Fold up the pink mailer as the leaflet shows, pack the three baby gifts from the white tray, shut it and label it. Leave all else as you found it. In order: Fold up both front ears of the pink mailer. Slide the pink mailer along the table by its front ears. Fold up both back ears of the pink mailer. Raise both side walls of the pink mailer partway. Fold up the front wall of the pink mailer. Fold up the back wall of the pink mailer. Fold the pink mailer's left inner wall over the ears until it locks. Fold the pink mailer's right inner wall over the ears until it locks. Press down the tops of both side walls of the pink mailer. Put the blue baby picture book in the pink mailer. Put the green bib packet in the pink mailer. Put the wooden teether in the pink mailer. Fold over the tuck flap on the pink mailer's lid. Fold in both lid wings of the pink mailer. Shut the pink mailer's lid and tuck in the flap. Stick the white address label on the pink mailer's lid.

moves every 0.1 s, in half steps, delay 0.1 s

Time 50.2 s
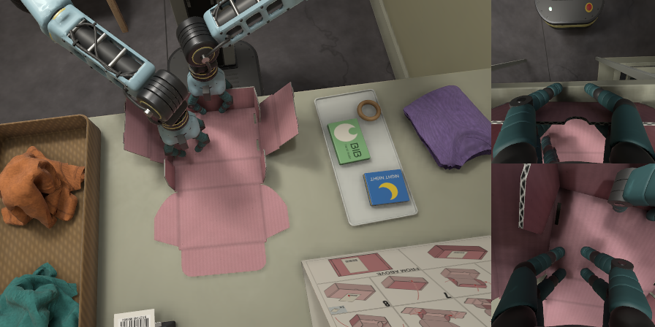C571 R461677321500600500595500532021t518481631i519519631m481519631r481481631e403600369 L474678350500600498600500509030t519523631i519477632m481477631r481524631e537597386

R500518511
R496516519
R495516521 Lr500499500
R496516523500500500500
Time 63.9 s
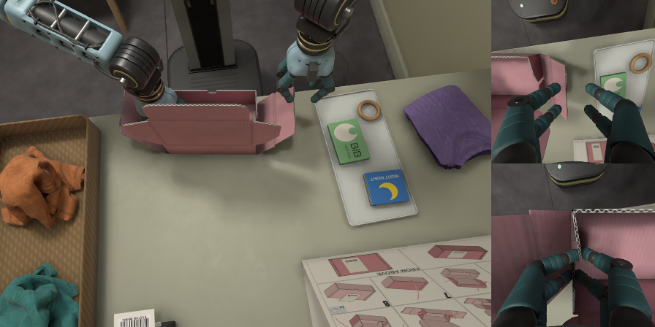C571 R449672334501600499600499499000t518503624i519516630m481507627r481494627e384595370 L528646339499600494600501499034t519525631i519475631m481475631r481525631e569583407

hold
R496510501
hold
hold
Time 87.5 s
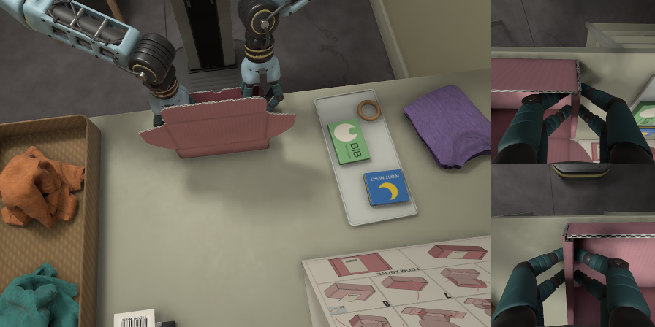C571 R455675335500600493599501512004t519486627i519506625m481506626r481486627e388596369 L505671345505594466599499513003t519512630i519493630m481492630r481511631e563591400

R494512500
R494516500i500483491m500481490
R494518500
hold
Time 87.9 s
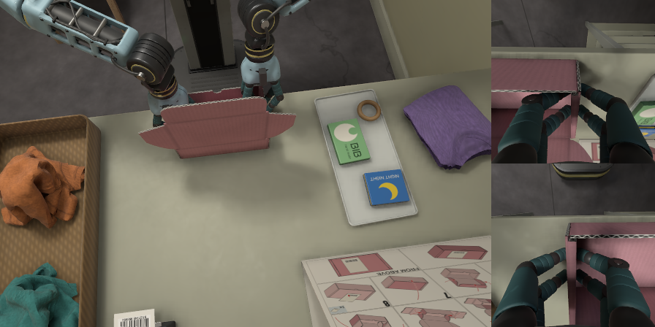C571 R454675335500600493599500512003t519489627i519508627m481508628r481489627e388596369 L505671345505594466599499513003t519512630i519493630m481492630r481511630e563591400

Rt500513494i500480488m500477486r500524487
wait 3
Rt500508497i500489495m500487494r500514494
Rt500501500i500499500m500499500r500501500
Rt500498500i500502500m500502500r500498500
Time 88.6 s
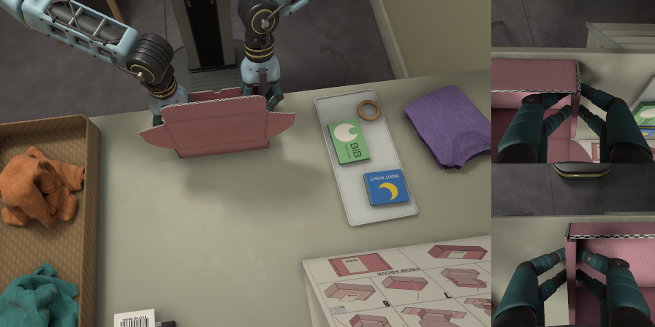C571 R454675335501600493599500512004t518488627i519508626m481508627r481488628e388597369 L505671345505594466599500513003t519512630i519493630m481492630r481511630e563591400

Rt500496500i500504500m500504500r500496500
Ri500503500
hold
R499498503t500499501i500503501m500504501
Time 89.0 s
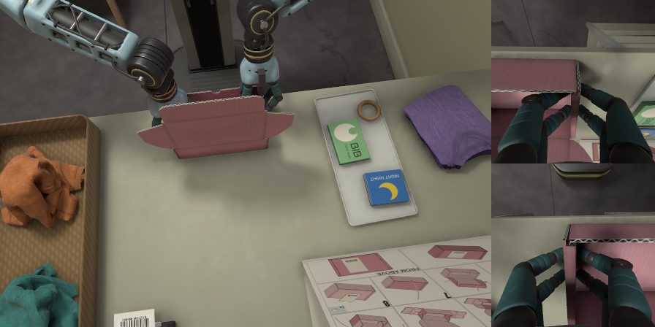C571 R454677335500600493599500512011t518484628i519512627m481512628r481484628e388598369 L505671344505594466599500513003t519512630i519493630m481492630r481511630e563591400

Rt500496502i500506503m500508502r500496502
Rt500495503i500508504m500509503r500495503
Rt500495502i500508503m500508502r500494503
R499494503493500498500t500496502e496490500
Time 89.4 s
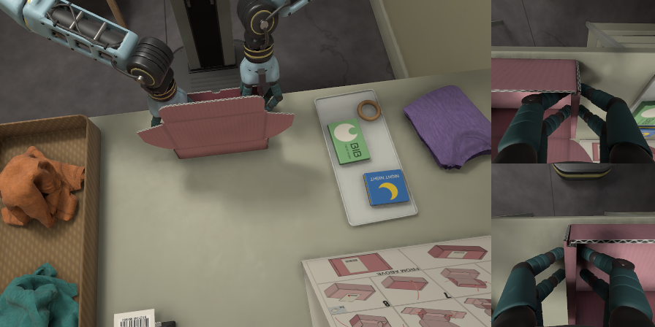C571 R453677335500600493599500512021t518480630i519518630m481519630r481481630e387597369 L505671344505594466599500513003t519512630i519493630m481492630r481511630e563591400

R497482510478500498500t500497501i500504501m500503501r500497501e481476501
R498470516464500497500
R497464520455500496500
R498466518462500496500
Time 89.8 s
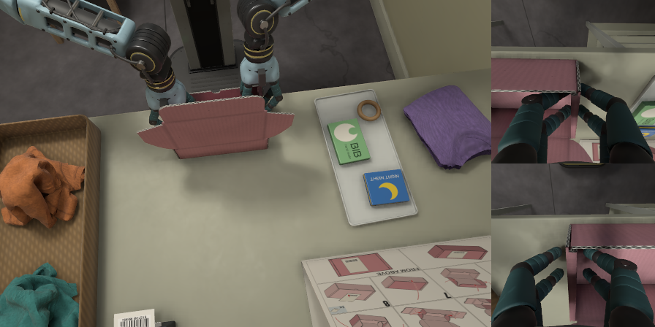C571 R453674336502598480599500512029t518477631i519522631m481523631r481478631e385594369 L505671344505594466599500513003t519512630i519493630m481492630r481511630e563591400

R498480511475500497500
R500490504
R501498502
hold
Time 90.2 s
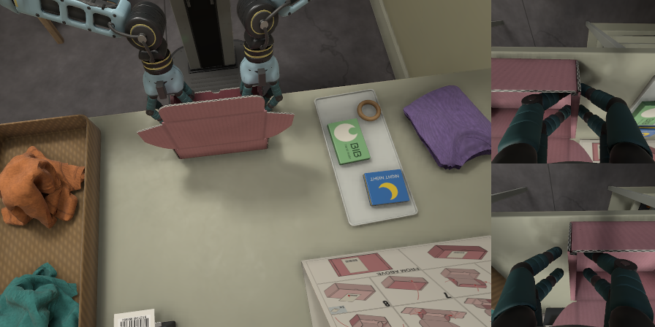C571 R453670338504594466599500512030t518477631i519523631m481523631r481477631e381591370 L505671344505594466599500513003t519512630i519493630m481492630r481511630e563591400

hold
Rt500506500i500495500m500495500r500505500
hold
Rt500506500i500495500m500495500r500505500
Rt500506500i500495500m500495500r500505500
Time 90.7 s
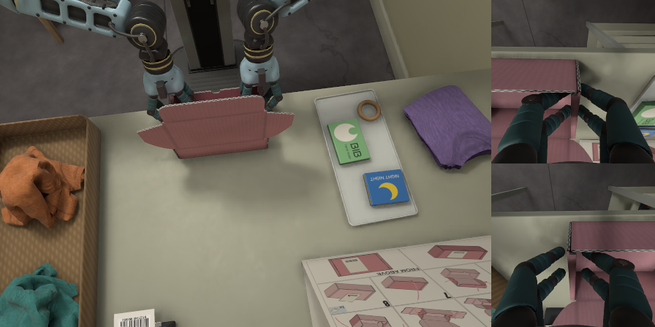C571 R453670338504594467599500512021t518482631i519519631m481519631r481481631e381591370 L505671345505594466599500513003t519512630i519493630m481492630r481511630e563591400

Rt500506500i500495500m500495500r500505500
Rt500506500i500495500m500495500r500505500
Rt500506500i500495500m500495500r500505500
Rt500500499i500495500m500495500r500505500
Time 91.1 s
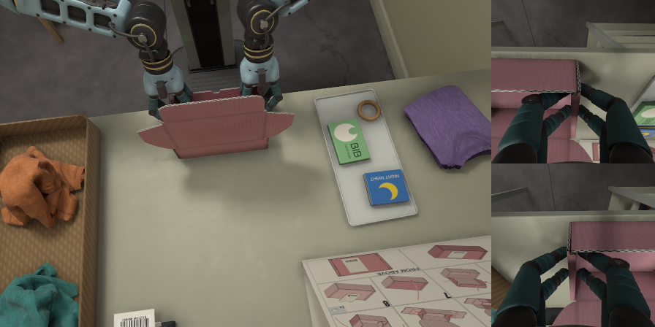C571 R453670338504594467599500512010t518488632i519514631m481514631r481486631e381591370 L505671344505594466599500513003t519512630i519493630m481492630r481511630e563591400

Ri500495500m500495500r500505500
Rt500503499i500499500m500499500r500501500
Rt500506499i500496498m500497499r500505498
hold
Rm500497498
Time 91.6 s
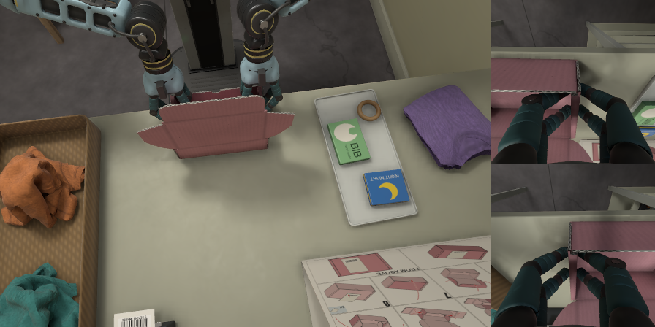C571 R453670338504594467599500512006t518489632i519512631m481511631r481488631e381591370 L505671345505594466599500513003t519512630i519493630m481492630r481511630e563591400

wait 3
Rt500502499i500498499m500498499r500502499 Lt500488495i500519490m500518491r500481491
Rt500501500i500499500m500499500r500501500 Lt500499499i500502499m500502499r500498499
Rt500498500i500502500m500502500r500498500 Lt500502500i500498500m500498500r500502500
Rt500496500i500504500m500504500r500496500 Lt500504500i500496500m500496500r500504500
Rt500493500i500507500m500507500r500493500
Ri500505500m500504500
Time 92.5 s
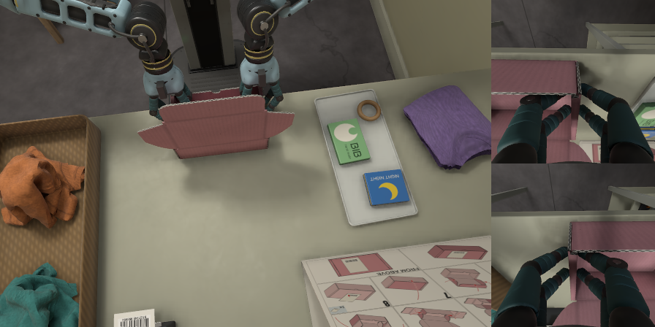C571 R453670338504594467599500512010t518487632i519513631m481513631r481487632e381591370 L505672345505594466599500513008t519514630i519490630m481490630r481514631e563591400

Ri500502500r500497500 Li500496500m500496500
Rt500500499 Li500495500m500496500r500501500
R499494498504500500500 L501492497506500500500t500501501i500495501m500496501
R498480490518500502500 L503478490518500502500m500497501r500502501
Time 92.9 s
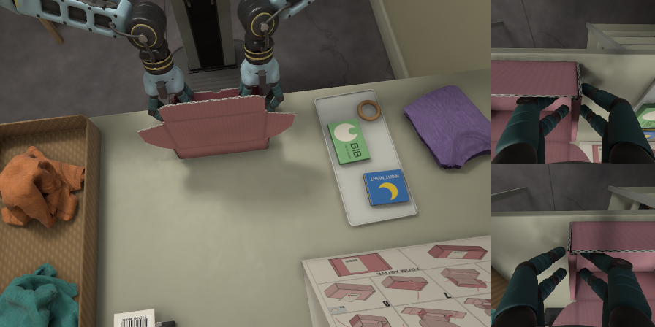C571 R453670338504594467599500512020t518482632i519518631m481517631r481482632e381591370 L505672345505594466599500513014t519516630i519486630m481486630r481516631e563591400

R500468483529500504500 L504462481531500503500
R500458478538502504500 L504452477538500504500r500501500
R502456478538500504500 L504448477538500504500
R500458478537500503500 L505450479538500504500
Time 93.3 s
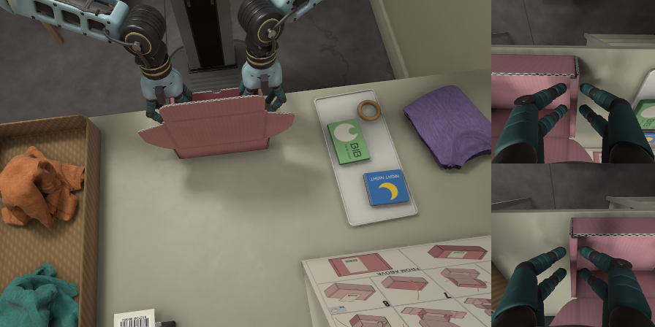C571 R453666336502598480599501512019t518483631i519518631m481517631r481482632e382590370 L506668342503598480599499513018t519517631i519483631m481483631r481517631e561589398

R493464483530500501500 L511458485531502503500
R483478489522500500500 L519474493520502503500
R477492496 L523490500
R482506498 L518506502
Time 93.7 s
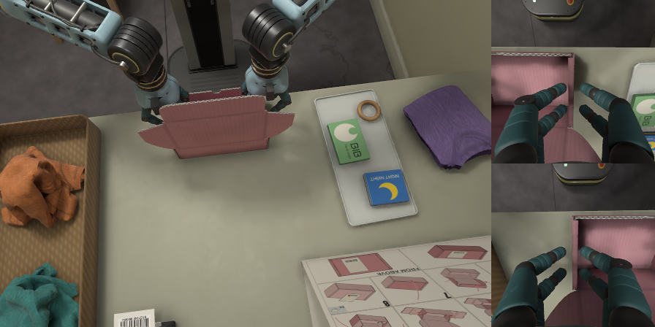C571 R452660333500600499599500512019t518483631i519518631m481517631r481482632e386589369 L507660339500600499599500512018t519517631i519483631m481483631r481517631e557587395

R490514502 L510516503
R496520501 L503522501
R499524503e506506500 L499524503
R499524503 L499524503m500499500
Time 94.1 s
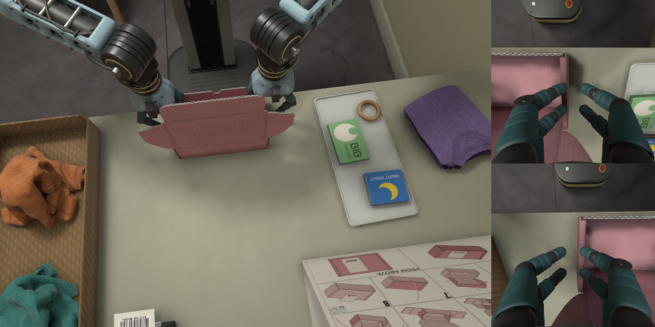C571 R450662332500600500599500512019t518483631i519518631m481517631r481482632e385590369 L510662340500600500599500512018t519517631i519483631m481483631r481517631e558588396

R499526503 L501528504i500498501
Rm500502501 Lm500497501
Ri500502501 Li500496502
L504522500503500497500m500496502
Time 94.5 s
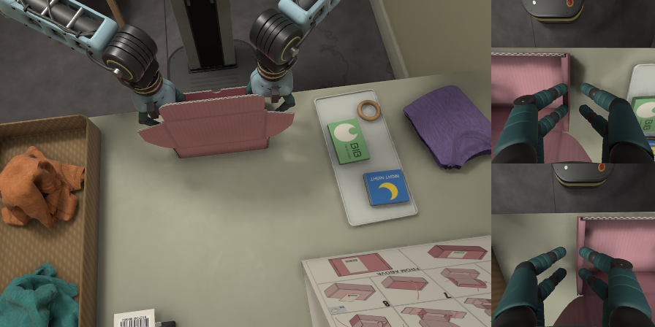C571 R450663333501600500599499512017t518483631i519516630m481516630r481482632e386590369 L509663340499600499599501512016t519517631i519485629m481485630r481517631e558588396

Ri500503502m500503502
Rm500504502 Li500495503m500495503
hold
Ri500504503m500505503 Li500494504m500494503
R497516497t500494501i500510503m500511503r500495500 L504518500t500505500i500488504m500489503r500505500
R494484500i500512503m500513503 L506486504t500517500i500473502m500474502r500517500
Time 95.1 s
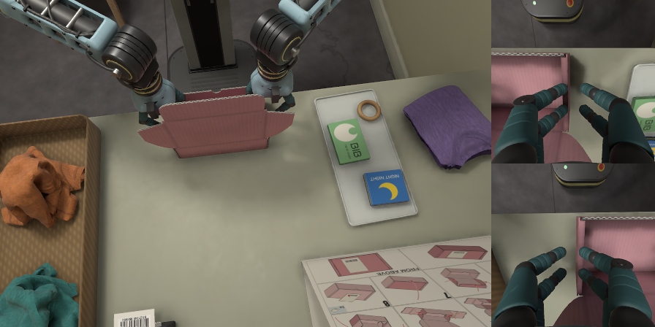C571 R450663333502600500599498512017t518483631i519516630m481516630r481482632e385591369 L509663340499600499599501512016t519517631i519485630m481484630r481517631e558588396

R491448504t500495500i500513502m500514502 L513450506t500528500i500457499m500457499r500528500
R468426506497500497500i500511502m500512502 L540436510t500534500i500443493m500443493r500536500
R436420512494500490500i500501500m500501500 L573440517499498498500t500526500i500471497m500471497r500529500
R403434516489498483500i500496499m500496499 L591466518499490498500t500515499i500492499m500492499r500518499
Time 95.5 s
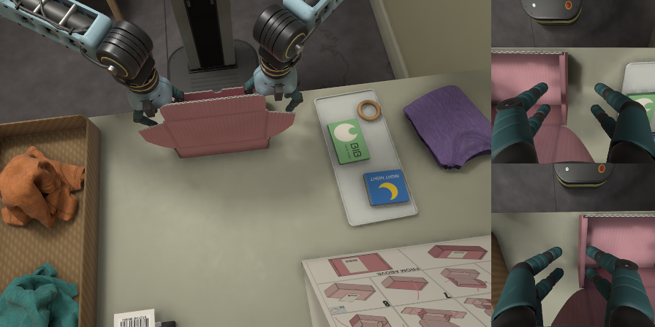C571 R449658332501600500599499512034t518477631i519527632m481528632r481477632e382588370 L512658340500600501599500512080t519544632i519447631m481447631r481542632e560586397

R387448512488498479500m500495499e373482564 L586486512500482500500i500505502m500505502e539490539
R378458507487498477500m500496499e374490579 L574498502500472500500i500506502m500506502
R375462504488498475500e381494591 L561500496500466500500
R376462505488498475500 L551500498500460500500
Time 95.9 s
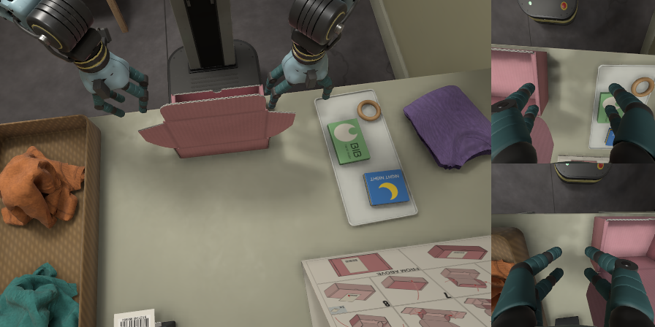C571 R432647334512599493598489513031t518477631i519524631m481524631r481477632e362584379 L526654342500600500598500520104t519559631i519439630m481439630r481559631e568584405

R379462508489498476500 L546500497499458498500
R413472508492498484500 L542500497499456498500
R451486506495500491500 L539500496501456497500
R486496501 L538500494500456500500
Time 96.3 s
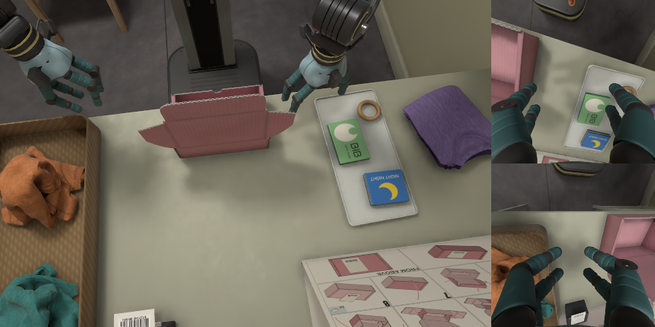C571 R413641334526596487596476515031t518477631i519524631m481523631r481477632e344585395 L534654342500600500590500543102t519559631i519440631m481440631r481559631e570584408

L538502492500454500500
L534500493500454500500
L532500494500452500500
L530498495500452500500
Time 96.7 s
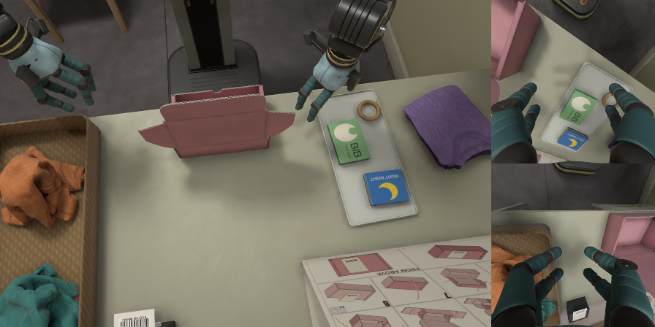C571 R411641333527595486595475516031t518477631i519524631m481523631r481477632e343585397 L540654340500600500576500565102t519559631i519440631m481441631r481559631e571584409

L532498494500452500500
L532498494499454498500
L534500493499454498500
L532500494499452498500
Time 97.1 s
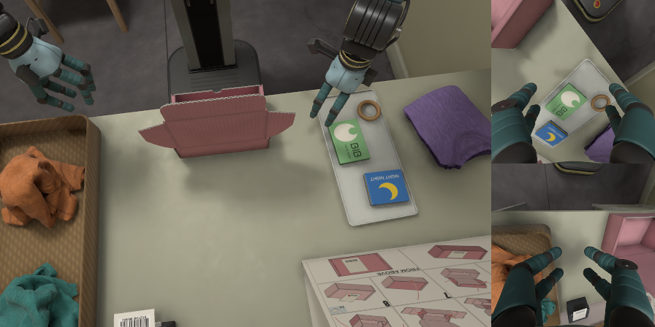C571 R411641334527595486596475516031t518477631i519524631m481523631r481477632e343585397 L546654339500600501555499584102t519559631i519440631m481441631r481559631e572585410

L532500494500452500500e498498501
L532500494498452501500e499496498
L532498494498454501500
L532498494500454500500
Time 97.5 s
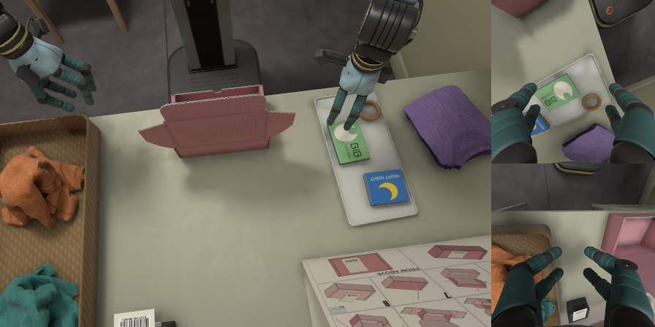C571 R411641334527595486596475516031t518477631i519524631m481523631r481477632e343585397 L551654338500600501530499595102t519559631i519440631m481441631r481559631e572585410

L532498494499452498500
L532500494499452498500
L529500493499454498500
L522500496500466500500
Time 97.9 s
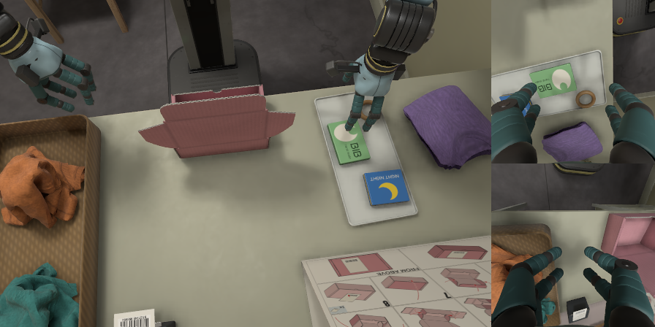C571 R411641334527595486596475516031t518477631i519524631m481523631r481477632e343585397 L557654336500600500502500600102t519559631i519440631m481441631r481559631e572585410

hold
hold
hold
hold
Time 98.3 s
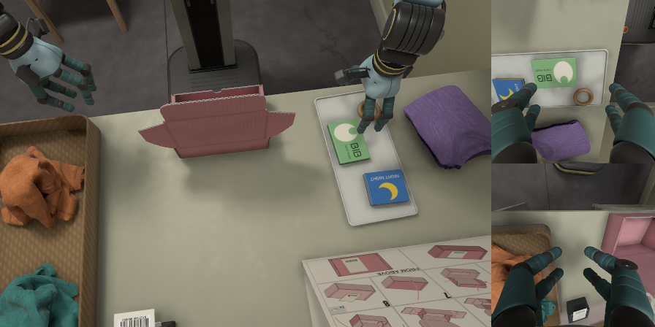C571 R411641334527595486596475516031t518477631i519524631m481523631r481477632e343585397 L560654336500600501487499599102t519559631i519440631m481441631r481559631e572585410

hold
hold
R497498503
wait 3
R501500502
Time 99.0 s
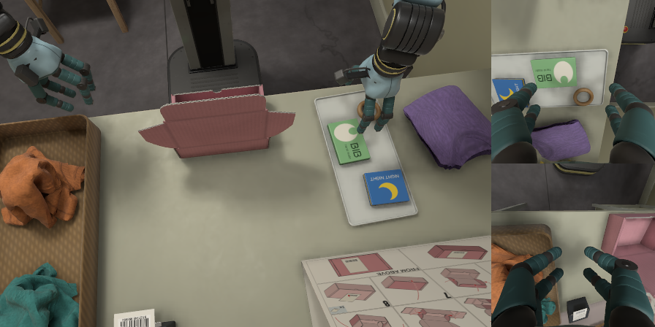C571 R410641334527595486596475516031t518477631i519524631m481523631r481477632e343585397 L560654336500600501487499599102t519559631i519440631m481441631r481559631e572585410

B505501500
B515504500
L500500500 B528507500
B538509500
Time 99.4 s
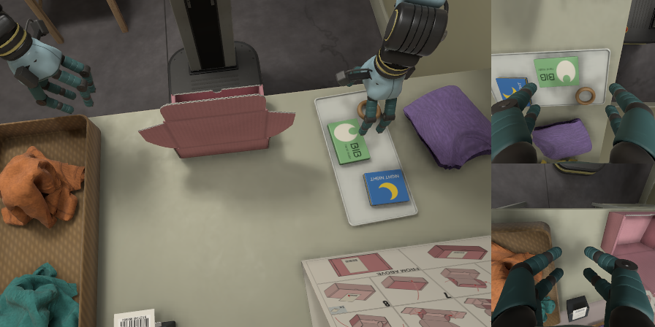C571 R411640331528595486595475516031t518477631i519524631m481523631r481477632e344585395 L560653333500600500487500599102t519559631i519440631m481441631r481559631e573585408

B546511500
B551512500
B552512500
B549511500
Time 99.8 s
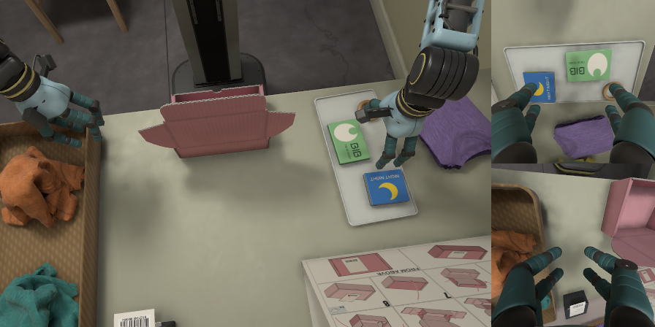C571 R419641311527595487596475515031t518477631i519524631m481523631r481477632e351585377 L568654313500600501488499599102t519559631i519440631m481441631r481559631e579585390

B544511499
B537509499
B527506500
B515503500
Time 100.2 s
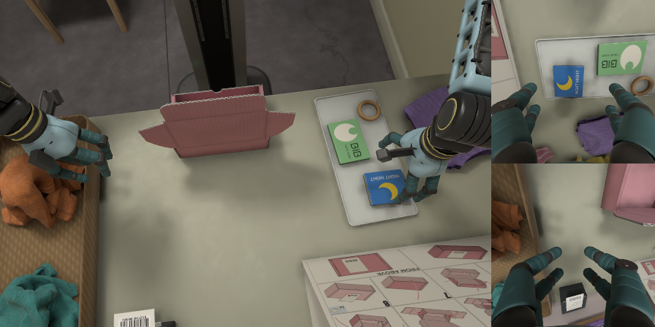C571 R425641294527595487596475515031t518477631i519524631m481523631r481477632e357585360 L574654296500600501488499599102t519559631i519440631m481441631r481559631e586585373

hold
hold
hold
hold
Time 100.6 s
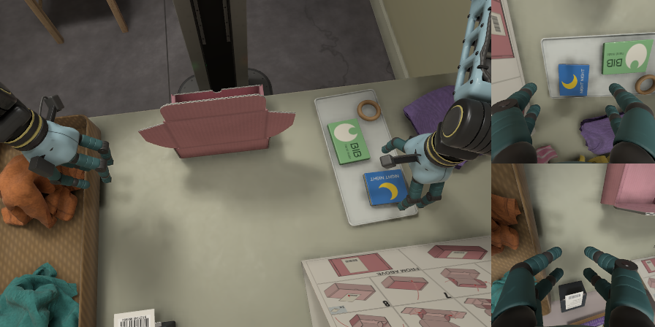C571 R426640293527595486596475515031t518477631i519524631m481523631r481477632e358585356 L574653295500600500488500599102t519559631i519440631m481441631r481559631e588585369

hold
hold
hold
hold
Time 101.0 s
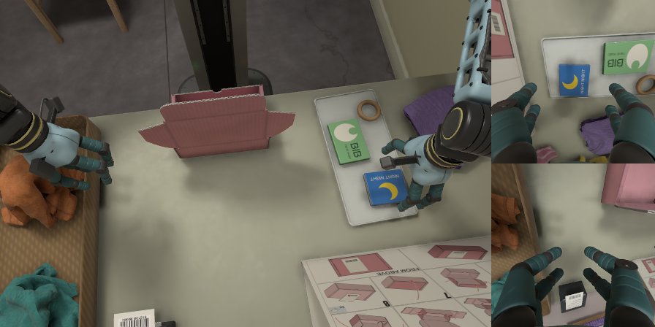C571 R426641292527595487596475515031t518477631i519524631m481523631r481477632e358585356 L575654294500600501488499599102t519559631i519440631m481441631r481559631e587585369

hold
hold
hold
Re501512497 L501536504t500497501i500505501m500505501r500496501
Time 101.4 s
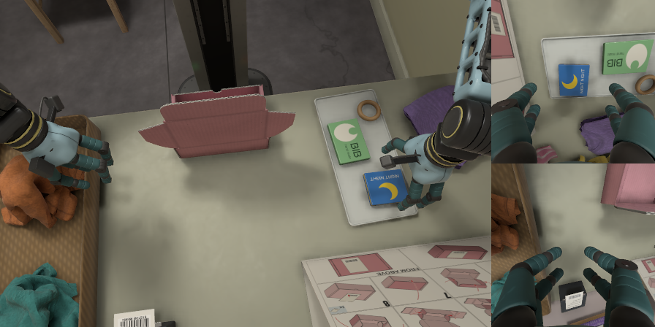C571 R426641293527595486596475515031t518477631i519524631m481523631r481477632e358585356 L575654294500600501488499599102t519559631i519440631m481441631r481559631e587585369

L503570507t500489502i500518503m500518503r500483503
L504592509498502501500t500496501i500506502m500506502r500494502
L503588507t500488501i500519501m500519501r500481501
L500574506t500500499i500501499m500501499r500499499
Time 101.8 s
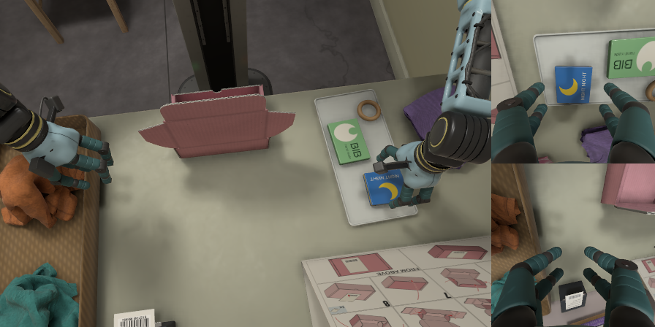C571 R426641293527595486596475515031t518477631i519524631m481523631r481477632e358587356 L575665295500600500488500599085t519552633i519451633m481451633r481550633e587589368

L500560506t500491500i500514500m500513500r500487500
L500550504t500507499i500488498m500488498r500511498
L499544503t500507499
L499530503i500487498
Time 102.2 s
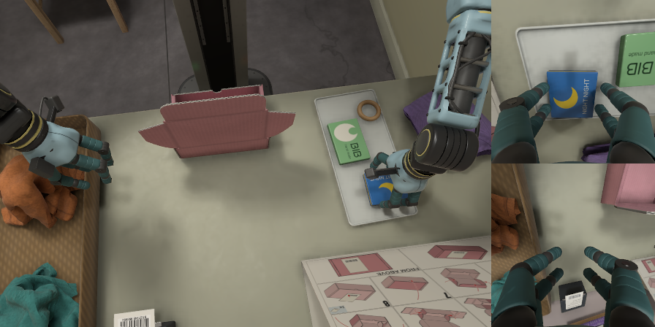C571 R426641293527595486596475515031t518477631i519524631m481523631r481477632e358586356 L575675296500600500489500599079t519550632i519455633m481454633r481546633e586594367

L501516502
hold
hold
hold
hold
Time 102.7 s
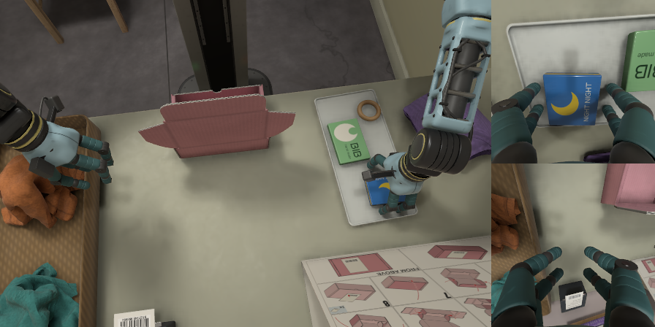C571 R426641293527595486596475515031t518477631i519524631m481523631r481477632e358586356 L575678295500600500489500599093t519555631i519445631m481445631r481554631e585596367

Lt500496500i500505500m500504500r500496500
hold
Lt500496500m500504500r500496500
Lt500496500i500505500m500504500r500496500
Lt500496500i500505500m500504500r500496500
Lt500496500i500505500m500504500r500496500
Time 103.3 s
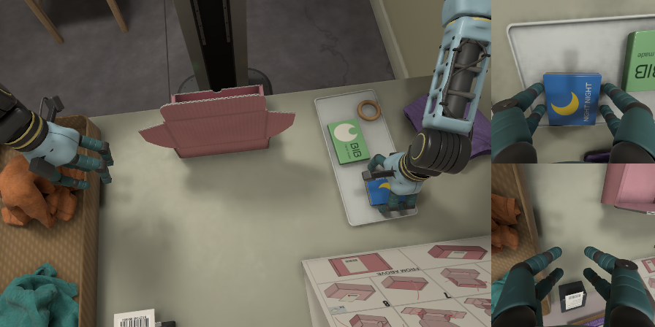C571 R426641293527595486596475515031t518477631i519524631m481523631r481477632e358586356 L575678295500600500489500599082t519550631i519451631m481450631r481550631e585596367

Lt500496500i500505500m500504500r500496500
Lt500496500i500505500m500504500r500496500
Lt500496500i500505500m500505500r500496500
Lt500501500i500499500r500496500
Lt500499500i500501500m500501500r500499500
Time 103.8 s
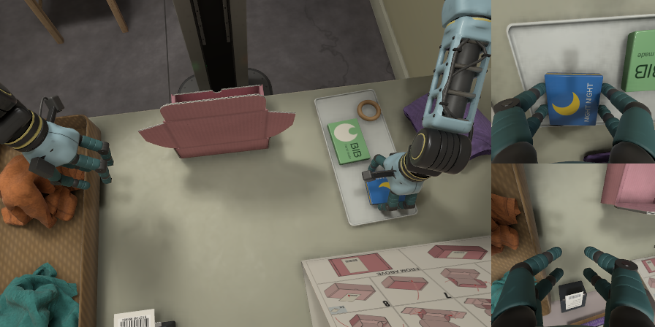C571 R426641293527595486596475515031t518477631i519524631m481523631r481477632e358586356 L575678295500600500489500599075t519546631i519455631m481455631r481545631e585596367

Lt500496500i500507500m500506500r500494500
Lt500491500i500513500m500511500r500489500
Lt500490500i500516500m500515500r500485500
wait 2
L499496503i500514499
L499480503
L499460503
L499446503e507472506
